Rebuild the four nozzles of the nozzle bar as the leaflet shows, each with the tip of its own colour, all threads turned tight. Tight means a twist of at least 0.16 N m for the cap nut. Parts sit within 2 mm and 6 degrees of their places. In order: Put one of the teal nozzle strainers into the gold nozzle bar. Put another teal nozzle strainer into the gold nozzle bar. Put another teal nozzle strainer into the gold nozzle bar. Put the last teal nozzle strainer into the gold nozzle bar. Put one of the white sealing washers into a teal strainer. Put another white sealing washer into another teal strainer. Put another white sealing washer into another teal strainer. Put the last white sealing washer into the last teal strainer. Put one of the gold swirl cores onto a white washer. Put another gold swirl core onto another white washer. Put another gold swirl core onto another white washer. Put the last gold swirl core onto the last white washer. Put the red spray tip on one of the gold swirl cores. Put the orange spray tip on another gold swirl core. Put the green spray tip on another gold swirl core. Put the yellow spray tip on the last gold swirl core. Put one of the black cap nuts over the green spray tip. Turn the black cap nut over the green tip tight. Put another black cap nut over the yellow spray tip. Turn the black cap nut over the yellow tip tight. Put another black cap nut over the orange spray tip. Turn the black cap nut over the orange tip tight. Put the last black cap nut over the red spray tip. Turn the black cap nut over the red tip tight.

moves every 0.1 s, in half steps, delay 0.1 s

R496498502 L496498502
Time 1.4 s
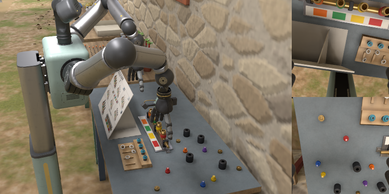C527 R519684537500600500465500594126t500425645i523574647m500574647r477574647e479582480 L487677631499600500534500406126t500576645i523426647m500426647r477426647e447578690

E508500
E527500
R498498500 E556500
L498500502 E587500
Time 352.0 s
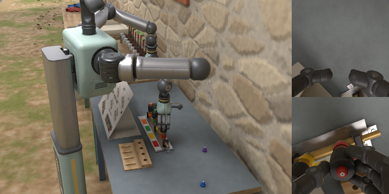C527 R523726605500600500487500401030t500477644i523517645m500525647r477518646e552622546 L508705733500600499591500460020t500520629i523398629m500482630r477398629e440602735

R500500500500602500500
R500500500500604500500
R500500498500604498500t500505499m500488497e501490504
R500500498500604498500
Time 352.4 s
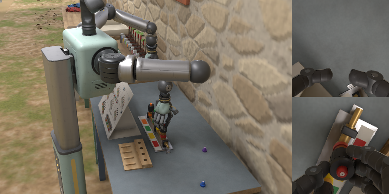C527 R523726605499600499422499438030t500477644i523517645m500525647r477518646e552624545 L508705733500600499591500460020t500520629i523398629m500482630r477398629e440603735

R500500498500604498500e500502498
R500500498502604498500
R500500498502602498500m500490498
R498500498500602498500e502496502
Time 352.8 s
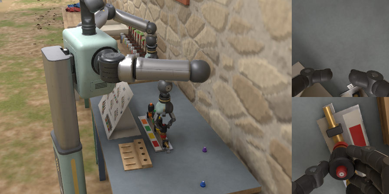C527 R523726604500600500401500511030t500477645i523517645m500525646r477518646e552624545 L508705733500600499591500460020t500520629i523398629m500482630r477398629e440602735

R498500498500602498500e501482512
R498500498500604498500
R498500498500604500500
R498500498500604500500e501510494
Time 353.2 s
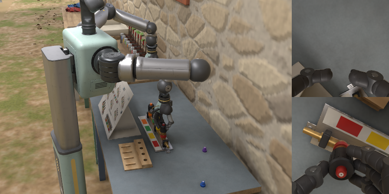C527 R523726604500600500437500577030t500476645i523517645m500524646r477518646e552623545 L508705733500600499591500460020t500520629i523398629m500482630r477398629e440602735

R498500498500602498500e501492506
R496500498500602498500e501486510
R496500498500602498500i500501501m500491498
R496500498500602500500m500492498
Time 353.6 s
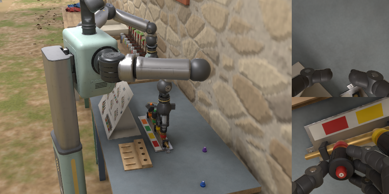C527 R523726604500600500509500600030t500476645i523517645m500524647r477518646e552622545 L508705733500600499591500460020t500520629i523398629m500482630r477398629e440602735

R496500498500600500500t500504499m500494499e500508498
R496500500500584500500t500501500i500499500m500498500
R496500500500562498500t500499500i500499499m500501500
R496500500500536498500i500500499r500501500
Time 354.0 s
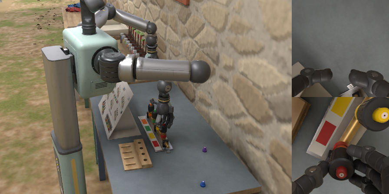C527 R523726604500600500569500572032t500476645i523518646m500525647r477518646e552624545 L508705733500600499591500460020t500520629i523398629m500482630r477398629e440602735

Rt500499500i500501499r500502500
Rt500499500i500502500m500501500
Rt500497500i500504500m500503500r500504500
Rt500493500i500509501m500507500r500509501
Ri500510501r500510500
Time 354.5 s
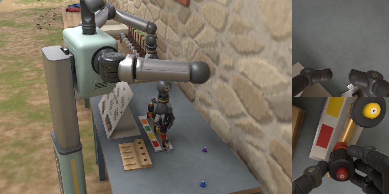C527 R522726604500600499576500565035t500474645i523519645m500527647r477520646e552625545 L508705733500600499591500460020t500520629i523398629m500482630r477398629e440602735

Ri500509501m500503499r500508500
Rm500500499
R500498498500492500500m500498500
R500498498500468500500
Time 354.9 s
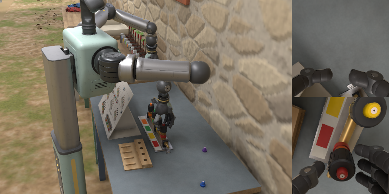C527 R522726604500600499576500565046t500468645i523529646m500532646r477529646e552625545 L508705733500600499591500460020t500520629i523398629m500482630r477398629e440602735

R500498496500442502500
R500500496500416502500e500488500 Le504502499
R500500496500400502500
R498498498500394500500
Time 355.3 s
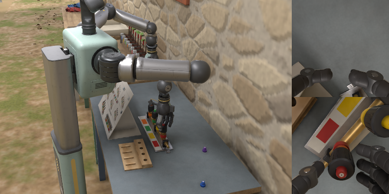C527 R523726604500600499543501590045t500468645i523530646m500531647r477530646e552624545 L508705733500600499591500460020t500520629i523398629m500482630r477398629e440602735

R500498498502390500500e501484506
R502498500500392502500
R500498500500392502500
R500500500500392502500
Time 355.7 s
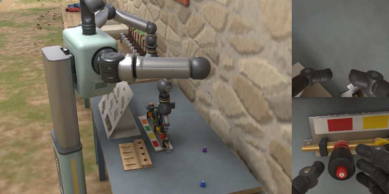C527 R523726604500600500464500593045t500468645i523530646m500531647r477530646e552620546 L508705733500600499591500460020t500520629i523398629m500482630r477398629e440602735

R500500498500392500500e499488510
R500498498500392500500
R500498500500392502500e499484512
R500498502500392502500
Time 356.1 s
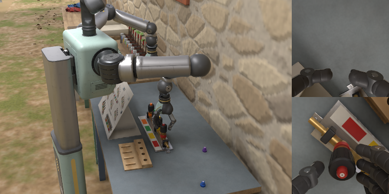C527 R523726604500600500407500538045t500468645i523530646m500531647r477530646e552618547 L508705733500600499591500460020t500520629i523398629m500482630r477398629e440603735

R498500502500392500500
R498500500500392500500e501484510
R498498500500392502500
R498498500500392502500
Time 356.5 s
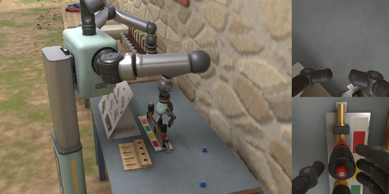C527 R523726605500600500409500458045t500468645i523530646m500531647r477530646e552614550 L508705733500600499591500460020t500520629i523398629m500482630r477398629e440602735

R496500498500392500500e499484510
R496498500502392500500
R496498500500392502500
R496498498500392502500e500504498
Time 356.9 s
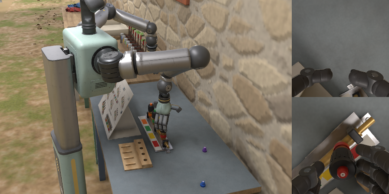C527 R523726605500600500469500405045t500468645i523530646m500531647r477530646e552611552 L508705733500600499591500460020t500520629i523398629m500482630r477398629e440602735

R496500498500392500500
R497500496500392500500
R497498496500390502500e500504498
R497498496500392502500
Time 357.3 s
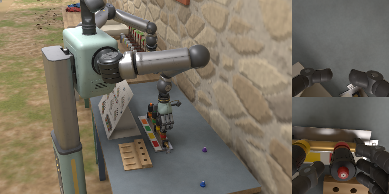C527 R523726605500600500548500412045t500468645i523530646m500531647r477530646e551610553 L508705733500600499591500460020t500520629i523398629m500482630r477398629e440602735

R497500496500392502500
R499498496500392500500
R499498496500396500500t500503500i500498501m500498500r500498501
R499498496500414502500t500506500i500495501m500494500r500495501
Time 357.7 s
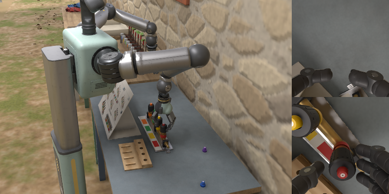C527 R522726605500600500597500476045t500468645i523530646m500531647r477530646e551610553 L508705733500600499591500460020t500520629i523398629m500482630r477398629e440602735

R499500496500436502500m500495500
R500500498500468500500t500506500i500495500m500495500r500494500
Rt500506500i500494500m500500499r500494500
R498498498t500505498i500497499m500498499r500497499
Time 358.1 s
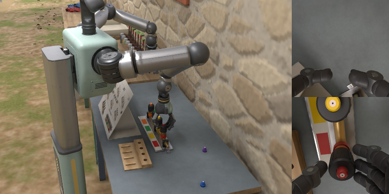C527 R522726604500600499597500523036t500473645i523525647m500527647r477525647e551608554 L508705733500600499591500460020t500520629i523398629m500482630r477398629e440602735

Rt500511496i500495498m500494498r500495498
Rt500514494i500494497m500491498r500494497
Rt500513495i500495498r500495498
R500498500502520500500t500514496i500494499m500488498r500495499
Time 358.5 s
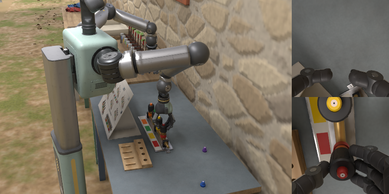C527 R522726604500600499597500523031t500478644i523520645m500526646r477520645e551608554 L508705733500600499591500460020t500520629i523398629m500482630r477398629e440602735

R500498500502546500500t500513496
R500498500500574498500
R502498500500594498500t500512496m500487497r500498500
R502498500500604498500t500509497i500501500m500489497r500500501e503512492
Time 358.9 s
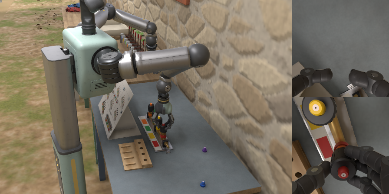C527 R522726605500600500600500492030t500479644i523514644m500527647r477515644e551610553 L508705733500600499591500460020t500520629i523398629m500482630r477398629e440602735

R502498500500608500500t500507498i500502501m500490498r500501501
R502498500500610500500t500506498i500503501m500491498
R502498500500610498500t500505498r500502500
R502498498500608498500t500504499i500502501m500492499e501512492
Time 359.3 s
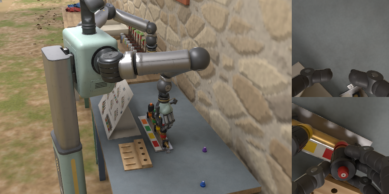C527 R522726605500600499563500422031t500479644i523515645m500527647r477515645e552614551 L508705733500600499591500460020t500520629i523398629m500482630r477398629e440602735

R500498498502608498500m500491498r500502500
R500498498500608498500
R500500498500608498500
R500498498500606498500e501510494 Le506502499
